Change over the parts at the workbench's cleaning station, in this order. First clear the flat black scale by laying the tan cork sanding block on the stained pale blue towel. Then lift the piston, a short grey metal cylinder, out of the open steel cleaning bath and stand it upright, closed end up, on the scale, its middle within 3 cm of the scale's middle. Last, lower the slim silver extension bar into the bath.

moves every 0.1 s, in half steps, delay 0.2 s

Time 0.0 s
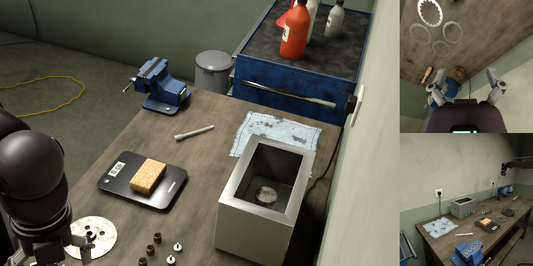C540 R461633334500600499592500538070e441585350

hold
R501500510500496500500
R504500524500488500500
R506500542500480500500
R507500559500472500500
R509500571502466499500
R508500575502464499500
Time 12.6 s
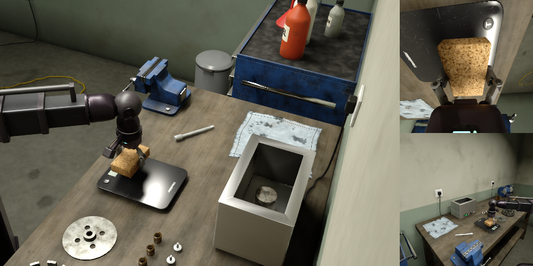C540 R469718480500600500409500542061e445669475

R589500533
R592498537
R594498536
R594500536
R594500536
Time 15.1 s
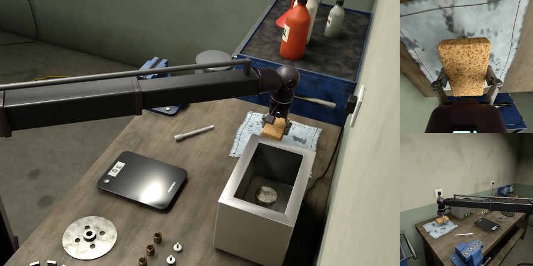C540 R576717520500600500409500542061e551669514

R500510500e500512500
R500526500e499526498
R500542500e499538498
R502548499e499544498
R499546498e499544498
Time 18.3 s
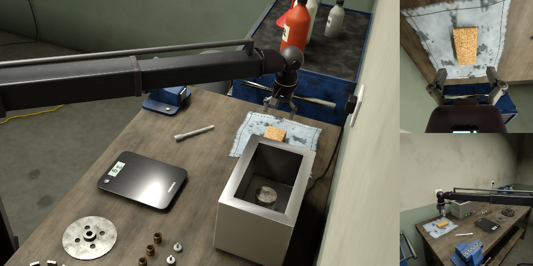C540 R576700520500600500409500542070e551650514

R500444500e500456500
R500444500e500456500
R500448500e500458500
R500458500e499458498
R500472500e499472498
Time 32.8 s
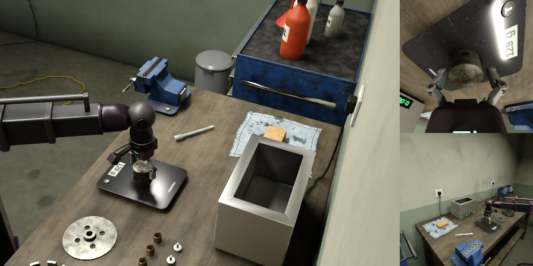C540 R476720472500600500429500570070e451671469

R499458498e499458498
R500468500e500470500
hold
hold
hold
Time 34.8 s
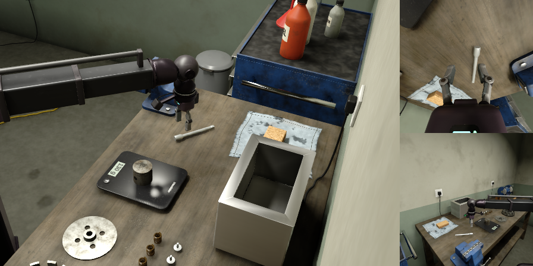C540 R506711520500600500446500584042e482662512

R522500533502504499500
R510498516
hold
R499500498500500500500
hold
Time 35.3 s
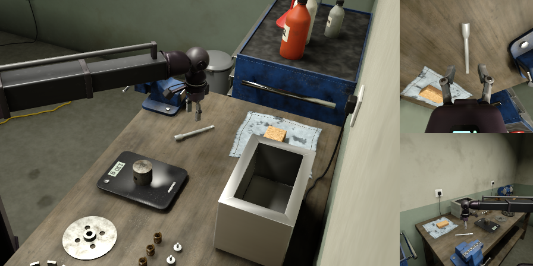C540 R511711529500600500449500586042e487662519

hold
R500510500e500510500
R500526500e500526500
R500542500e500538500
R502552499e500544500
R500556500e500544500
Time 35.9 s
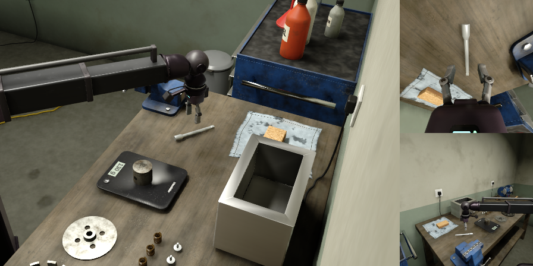C540 R511716528500600500449500586042e487667519

R500556500e500542500
R500554500e500542500
R500544500e500542500
R499526498e500528500
hold
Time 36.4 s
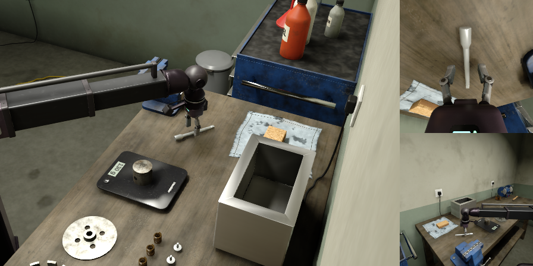C540 R511728529500600500449500586042e487680519

hold
hold
hold
R500500500500500500460
R500500500500500500460
R500500500500500500460
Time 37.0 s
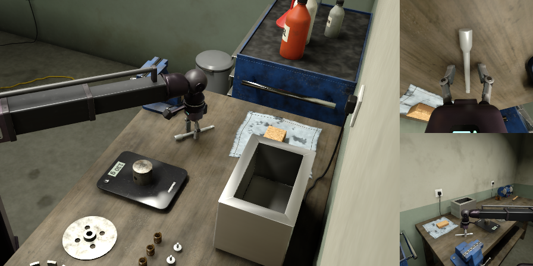C540 R511729528500600500449500586042e487680519

hold
hold
hold
hold
hold
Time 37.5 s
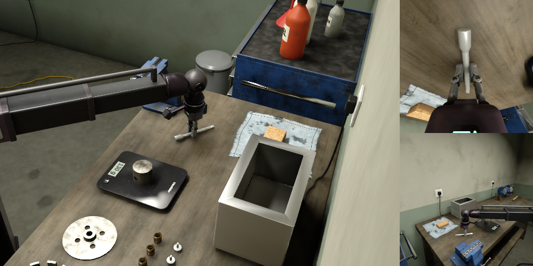C540 R511729528500600500449500586011e487680519

hold
R502494499e502494499
R502482499e502482499
R500470500e500470500
R498458501e500462500
R500450500e500458500
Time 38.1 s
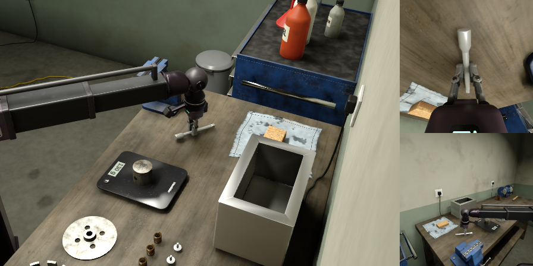C540 R511726528500600500449500586010e487677519

R499442498e500456500
R499442498e500456500
R500442500e500458500
R500444500e501458502
R500442500e500458500
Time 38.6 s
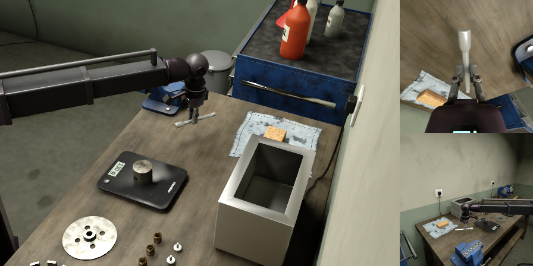C540 R511713528500600500449500586010e487664519

R500442500e500458500
R500442500e500456500
R500444500e500458500
R499442498e500458500
R499442498e500458500
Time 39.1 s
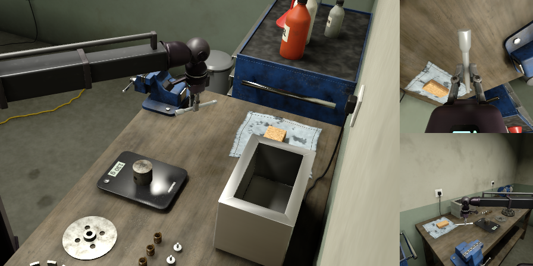C540 R511701529500600500449500586010e487652519

R500442500e500458500
R500444500e501458502
R500442500e500458500
R500444500e500458500
R500448500e500458500
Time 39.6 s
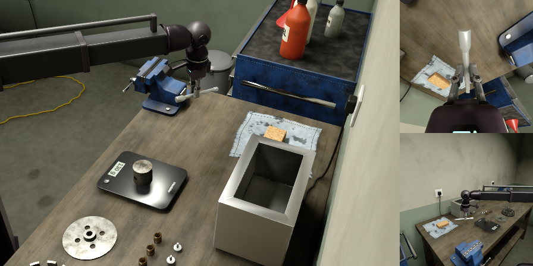C540 R511688529500600500449500586010e487640519

R499456498e500458500
R499468498e500470500
R502486499e502486499
R502498499
hold
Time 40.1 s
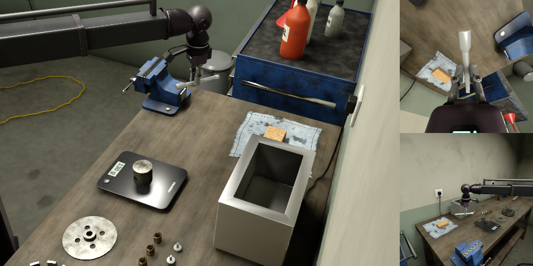C540 R511679528500600500449500586010e487630519

hold
R501498497
R509498482500496500500
R519498462500492500500
R532500439500488500500
R542500423500484500500
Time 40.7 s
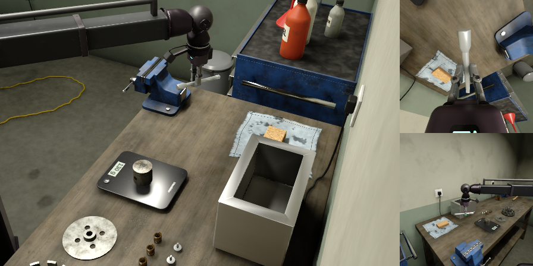C540 R512679526500600500447500585010e489630515

R547500415500482500500
R550498409500480500500
R549498408500480500500
R551500407500480500500
R552500409499480498500
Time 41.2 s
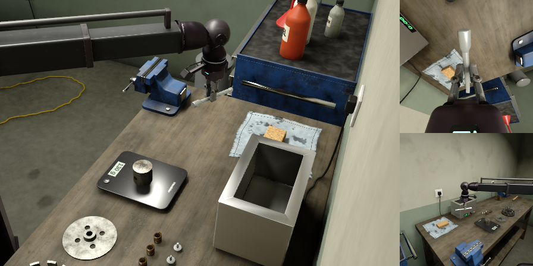C540 R524679503500600500434500575010e501630495

R549500408499482498500
R549498408500482500500
R549498408498480501500
R551500407498480501500
R550500409500480500500
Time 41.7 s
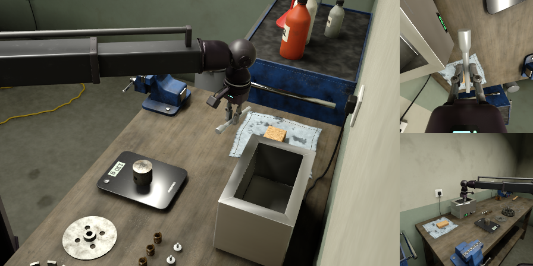C540 R538679477500600501421500561010e515630472

R549500408500480500500
R549500408499482498500
R544500418499484498500
R538500430500486500500
R528500451500490500500
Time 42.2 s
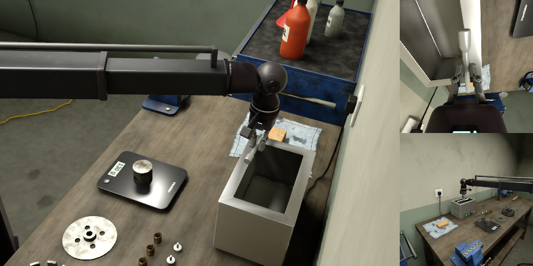C540 R552679451500600500411500545010e528630450

R517500469500492500500
R508500485
R503500495
hold
hold
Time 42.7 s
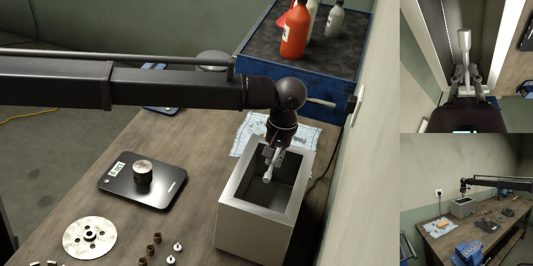C540 R557679441500600500408500538010e532630443

R500504500
R500512500e498514501
R500526500e498526501
R500538500e498536501
R500550500e498542501
R500554500e498544501
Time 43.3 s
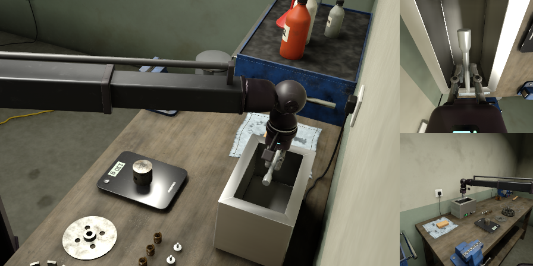C540 R557683441500600500408500538010e532636443

R498554501e498544501
R499556498e498542501
R499556498e500542500
R500554500e500542500
R500556500e498542501
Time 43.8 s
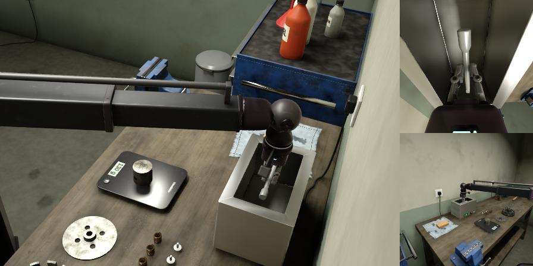C540 R557696441500600500408500538010e532648442

R500554500e500542500
R500556500e500542500
R500554500e498542501
R500548500e500542500
R500536500e500536500
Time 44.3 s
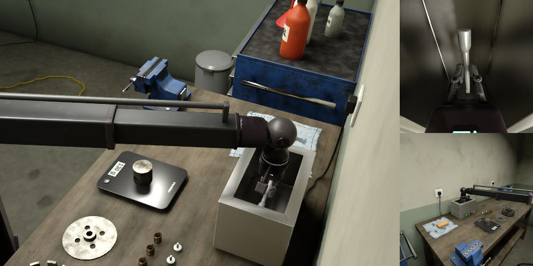C540 R557708441500600500408500538010e532661443

hold
hold
hold
hold
hold
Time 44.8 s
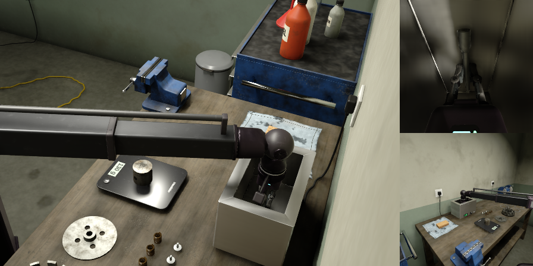C540 R557714441500600500408500538010e532665443

R499500498500500500540
R500502500500500500540
R500500500500500500540
R500500500500500500540
R500500500500500500531
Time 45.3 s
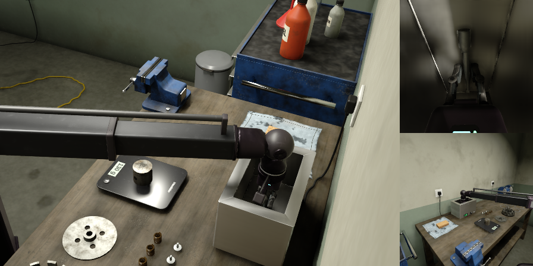C540 R557714441500600500408500538029e532665443

hold
hold
hold
hold
hold
